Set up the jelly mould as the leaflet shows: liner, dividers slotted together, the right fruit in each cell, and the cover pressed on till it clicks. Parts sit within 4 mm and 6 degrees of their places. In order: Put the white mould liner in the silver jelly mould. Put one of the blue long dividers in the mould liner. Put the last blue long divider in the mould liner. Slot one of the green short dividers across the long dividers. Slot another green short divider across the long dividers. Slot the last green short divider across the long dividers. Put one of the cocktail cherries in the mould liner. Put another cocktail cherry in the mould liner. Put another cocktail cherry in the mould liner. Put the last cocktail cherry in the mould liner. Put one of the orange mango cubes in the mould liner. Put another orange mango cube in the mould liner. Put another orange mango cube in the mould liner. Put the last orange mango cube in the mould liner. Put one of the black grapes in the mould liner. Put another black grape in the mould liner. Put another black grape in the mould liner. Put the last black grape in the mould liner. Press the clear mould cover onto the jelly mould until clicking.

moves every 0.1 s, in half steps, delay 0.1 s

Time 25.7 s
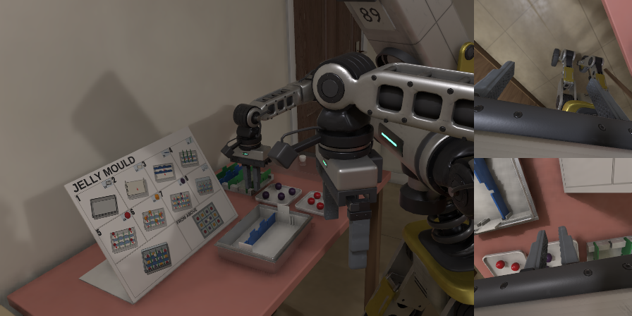C523 R496643538500600500416500555018e554583581 L527587380500600500492500600110e583542335

R470500600502502500500
R462500597
R456500596500502500500
R453502593500502500500
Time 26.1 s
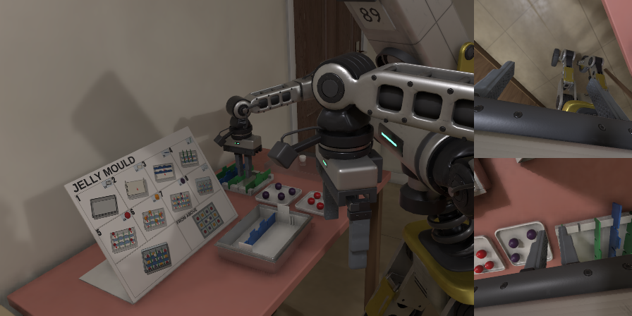C523 R490643560500600500417500556018e558582582 L527587380500600500492500600110e583542335

R449502591502502500500e465498490
R451506583502502500500e457494488
R457512572e458504482
R469516549e472508487
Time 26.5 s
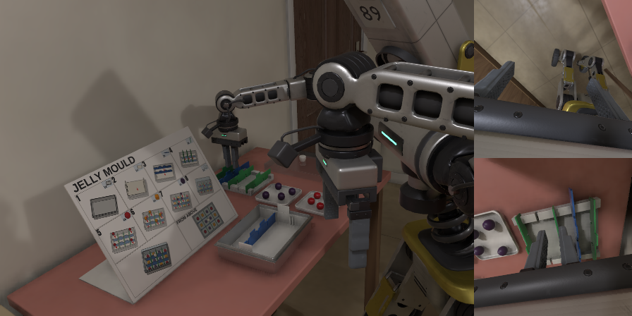C523 R480644580501600499418501557018e551582580 L527587380500600500492500600110e583542335

R483518525
R492510509
R498504502
hold
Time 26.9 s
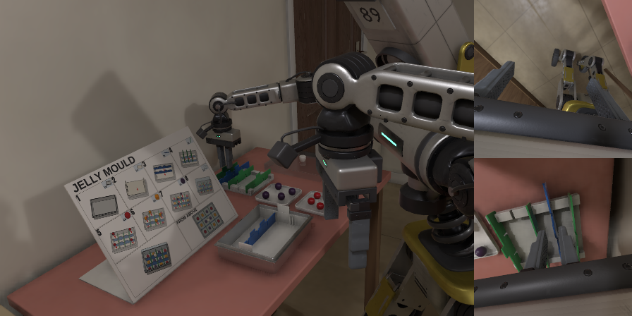C523 R475647587501600500418501557018e546583578 L527587380500600500492500600110e583542335

hold
R498514498500502502500
R496530497
R498538500
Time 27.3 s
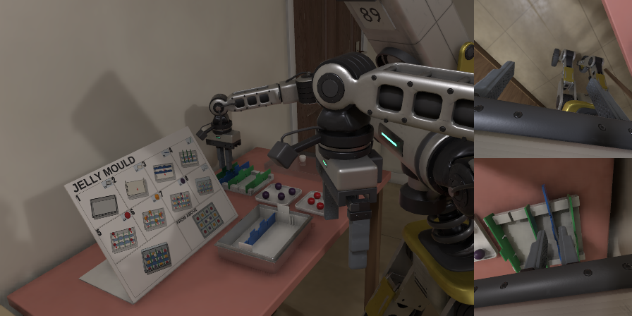C523 R475649587500600500419500558018e546584578 L527587380500600500492500600110e583542335

R498536500
R500528500
R500520500
hold
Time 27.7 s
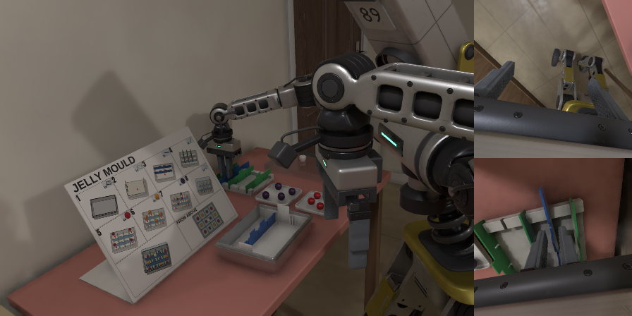C523 R475656587500600500419500558018e545586577 L527587380500600500492500600110e583542335

hold
R500500500
R500500500500500500482
hold
hold
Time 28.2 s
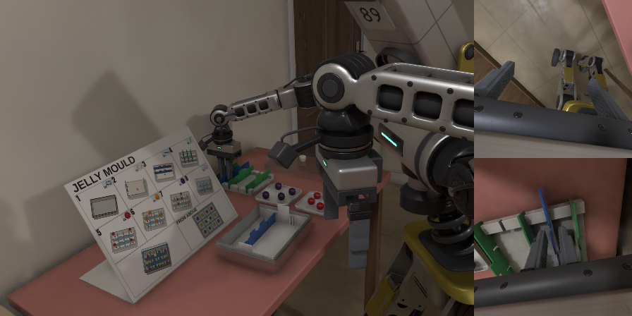C523 R475657587500600500419500558017e545586577 L527587380500600500492500600110e583542335

hold
hold
hold
R500490500
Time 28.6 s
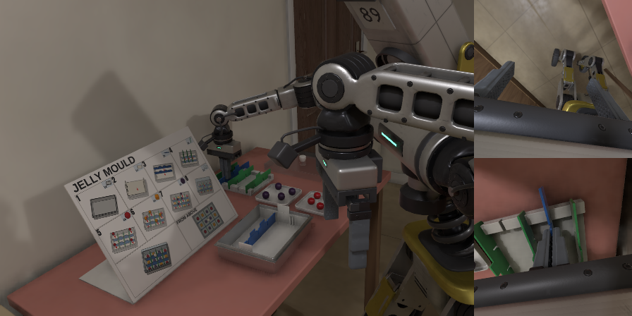C523 R475657587500600500419500558002e545586577 L527587380500600500492500600110e583542335

R500478500
R500462500
R503450494
R517442475
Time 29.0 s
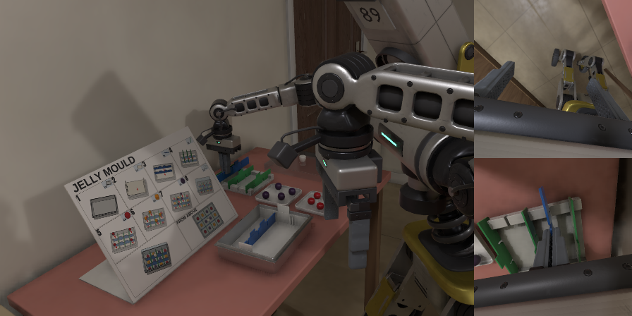C523 R475651587500600500419500558002e545585577 L527587380500600500492500600110e583542335

R533442449500498500500
R545460429
R552482416
R555496408500498498500
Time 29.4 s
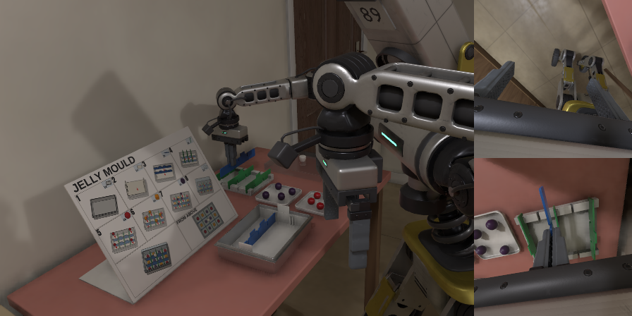C523 R482641575499600500418499557002e553582581 L527587380500600500492500600110e583542335

R553500406
R549502405498498500500
R546502403
R540502400
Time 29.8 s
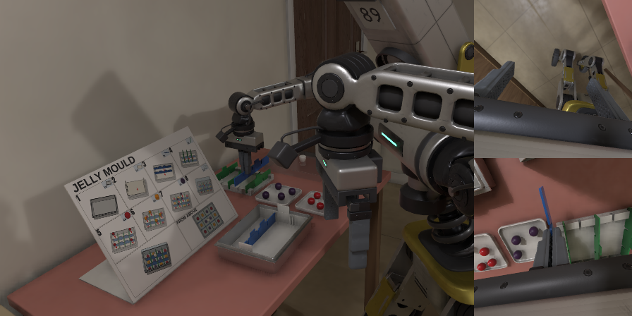C523 R493640554499600501417498556002e560581583 L527587380500600500492500600110e583542335

R536502399498498498500
R531502396
R525502395e448498485 Le500500500
R519502396500498500500
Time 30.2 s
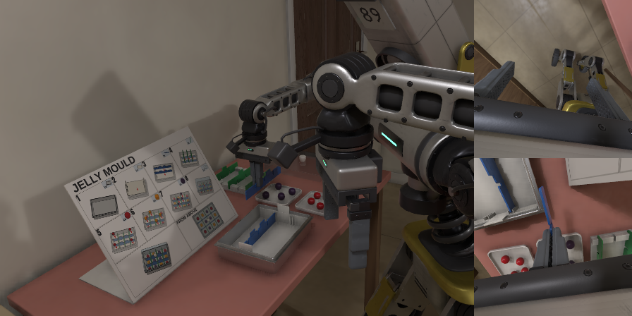C523 R501640532499600500417499556002e556582581 L527587380500600500492500600110e583542335

R513500395
R509502394498498500500
R503500395498498500500
R497500394
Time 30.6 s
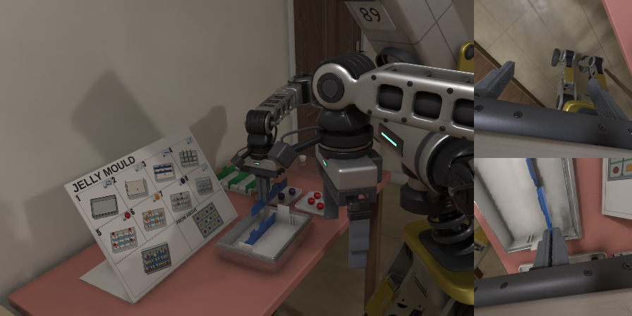C523 R503641509499600500416499554002e540583574 L527587380500600500492500600110e583542335

R494500395500498500500e412502425
R493502401e422498423
R495502414498498500500
R497504438
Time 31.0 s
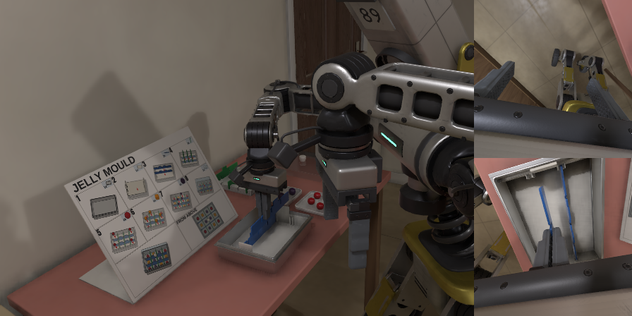C523 R502641487499600501415499553002e521584559 L527587380500600500492500600110e583542335

R496504463
R499502484
hold
R500500500
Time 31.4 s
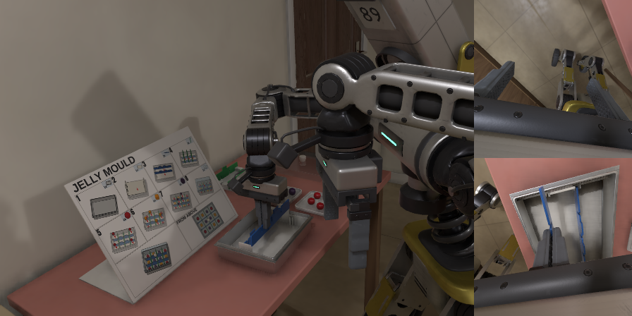C523 R502642480500600500415500553002e515585551 L527587380500600500492500600110e583542335

hold
R502502502
R506516511498500502500
R511528520495500503500
R509526516495500503500
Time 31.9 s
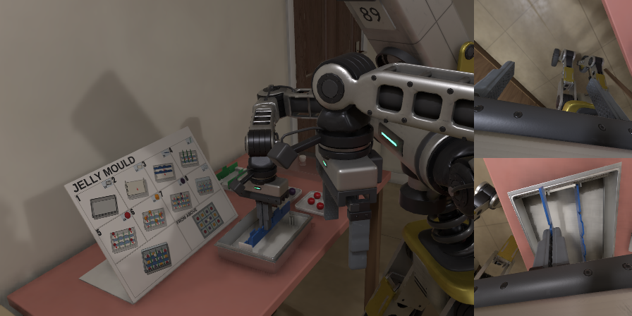C523 R503644482499600499415500553002e516585552 L527587380500600500492500600110e583542335

R503516505
R500508500
hold
hold
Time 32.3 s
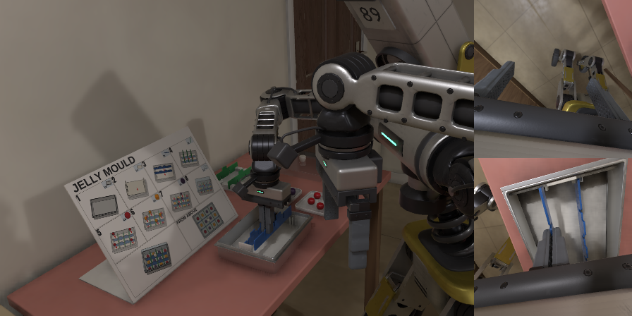C523 R504647483498600497415499553002e518587555 L527587380500600500492500600110e583542335

hold
R500502500
R502506502
R502506502
R502504502
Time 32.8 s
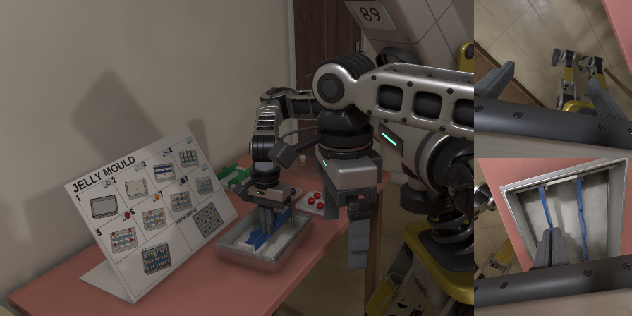C523 R504648483498600497415500553002e518588555 L527587380500600500492500600110e583542335

R502504502
R502508502502498498500
R500510502
R500512500502500498500
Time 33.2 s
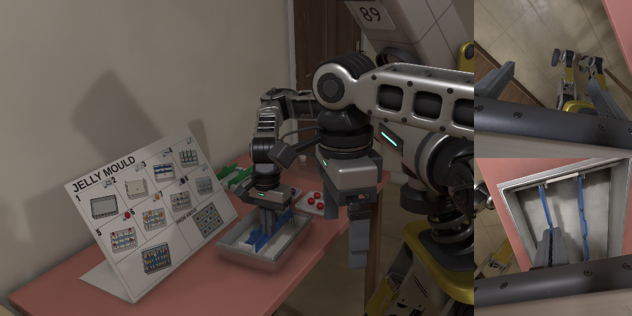C523 R504649484498600498415500552002e518588556 L527587380500600500492500600110e583542335

R500512498502502498500
R500512498502500498500
R498510500502500498500
R500510500
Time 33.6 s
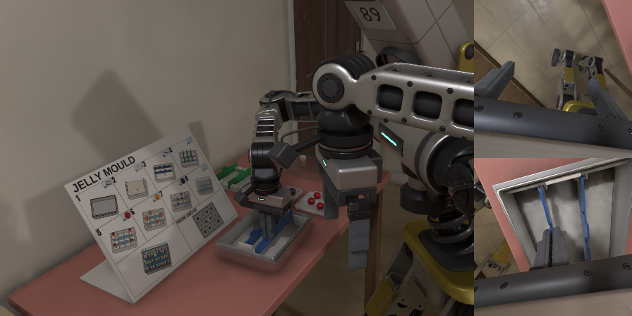C523 R504652483499600500415500552002e518589554 L527587380500600500492500600110e583542335

R500512500
R500512500
R500510500
R500510500
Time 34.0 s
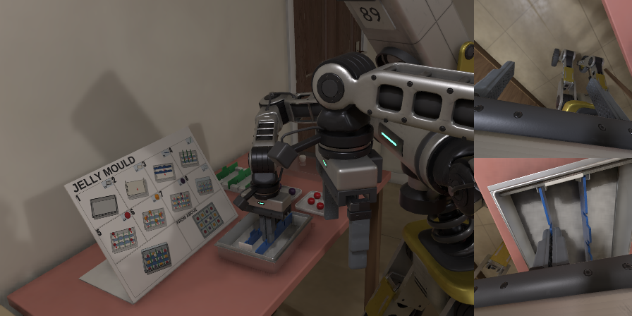C523 R504654483500600500415500553002e517591554 L527587380500600500492500600110e583542335

R500512500
R500512500
R500510500
hold
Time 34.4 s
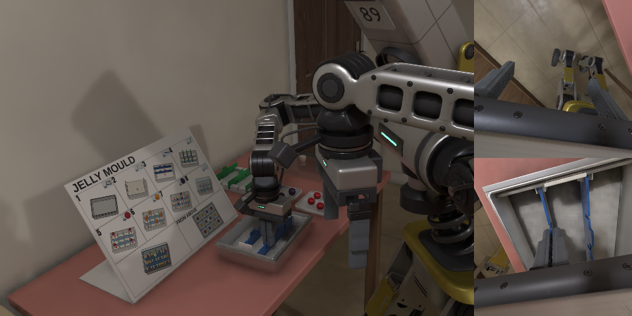C523 R504657483500600500415500553002e518592554 L527587380500600500492500600110e583542335

R500504500
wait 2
R500502500500500500513
R500498502
R500490502
R500476500
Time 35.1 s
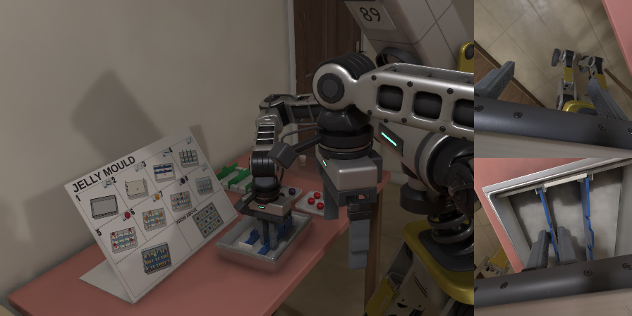C523 R504657483500600500415500553015e518592554 L527587380500600500492500600110e583542335

R500458498
R501446506500500500503
R499448542
R498462581
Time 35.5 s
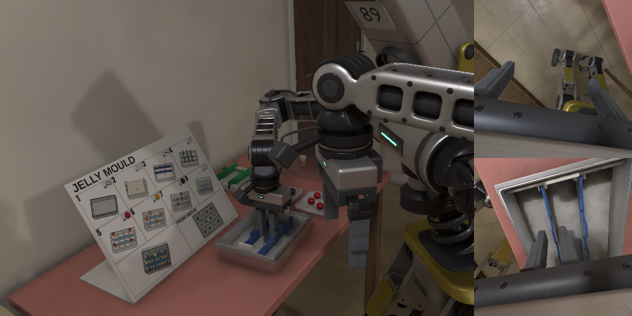C523 R504648484499600500415500553018e518588555 L527587380500600500492500600110e583542335

R498480601500502498500
R497492607e583484572
R497498609502502500500e588486564
R497500609e588486554
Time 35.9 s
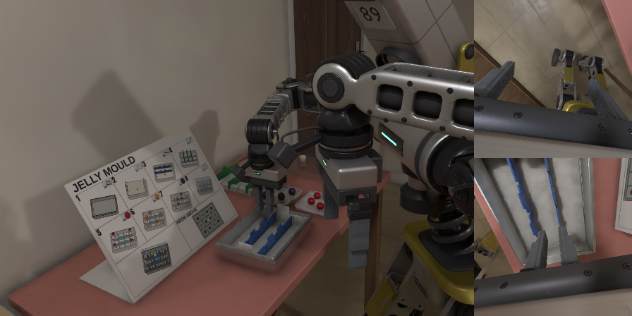C523 R503643504500600500416500554018e533584570 L527587380500600500492500600110e583542335

R497500609500502500500
R496500611
R496500611500502498500
R497500609502504498500
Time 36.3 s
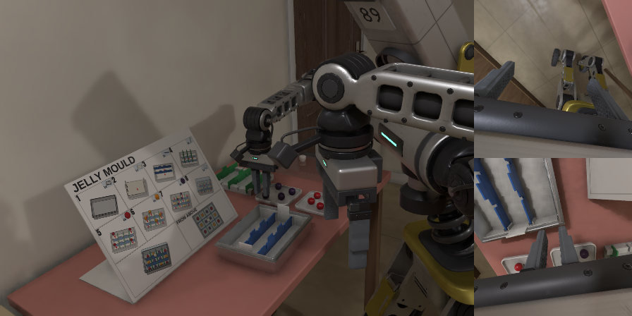C523 R503643528499600500416500555018e553582580 L527587380500600500492500600110e583542335

R497500609
R497500609
R497500609500502500500
R497502609
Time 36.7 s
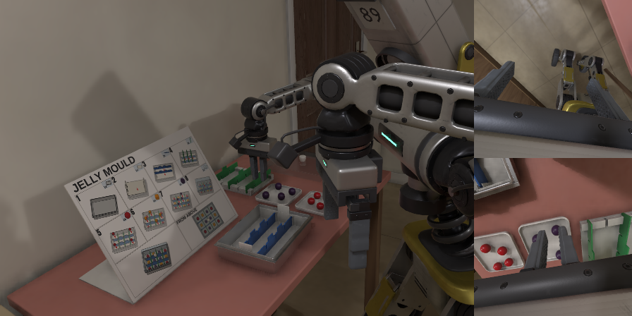C523 R502643552500600500417500556018e566581584 L527587380500600500492500600110e583542335

R496506603502502500500
R498510591502502500500
R499514563
R498516534
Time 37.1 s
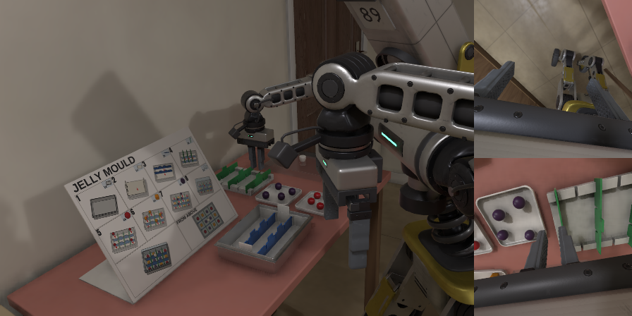C523 R501644574500600500418500557018e572580584 L527587380500600500492500600110e583542335

R500510512
R500504502
hold
hold
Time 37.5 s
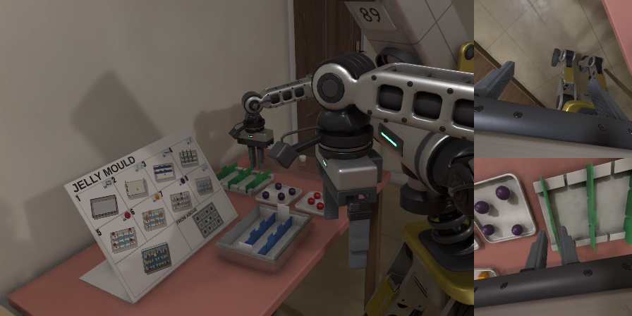C523 R501646579500600500418500557018e572580584 L527587380500600500492500600110e583542335

R500514500
R500530498
R500538498
R500538500
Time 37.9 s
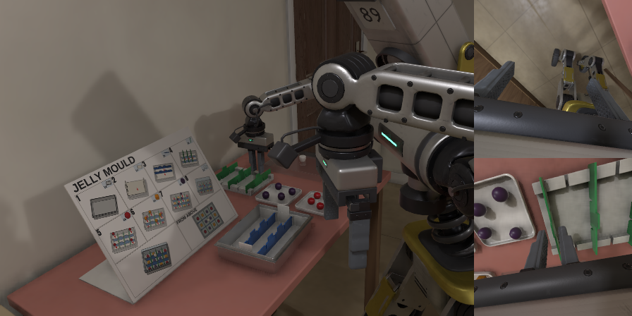C523 R501650579500600500418500557018e572581584 L527587380500600500492500600110e583542335

R500532500
R500522500
R500510500
hold
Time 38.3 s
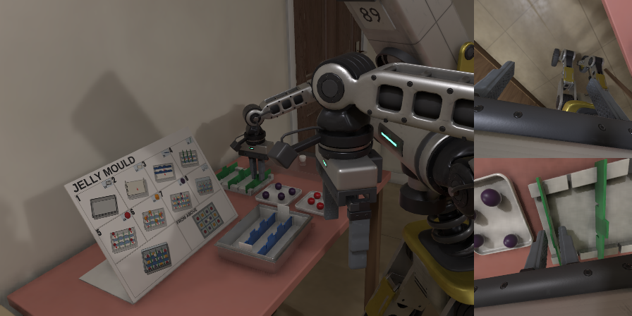C523 R501656579500600500418500557018e570581584 L527587380500600500492500600110e583542335

R500500500
R500500500500502500482
hold
hold
hold
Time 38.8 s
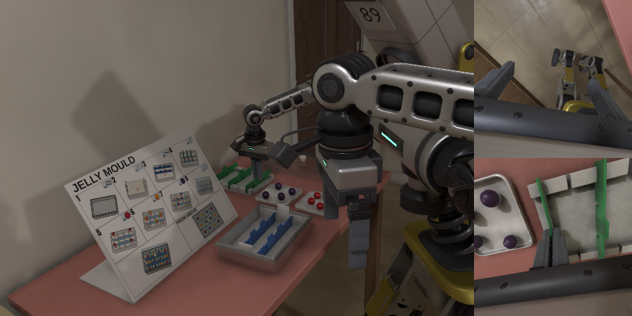C523 R501657579500600500419500558003e570581584 L527587380500600500492500600110e583542335

hold
hold
R500490500
R500478500
R500462500
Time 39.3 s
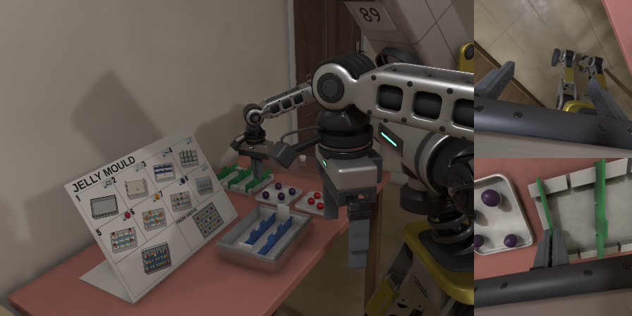C523 R501655579500600501419500558002e570581584 L527587380500600500492500600110e583542335

R501450494498504500500
R504442466498522500500
R508440432500546500500
R511458402500562500500
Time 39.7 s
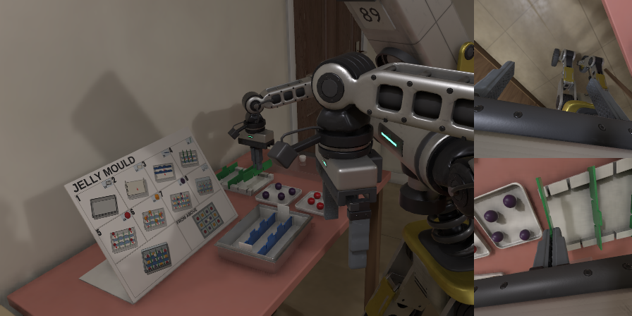C523 R502644574500600500426500567002e572580584 L527587380500600500492500600110e583542335

R514482387500568498500
R515496381498572498500
R514500378498574500500
R514502378498574500500
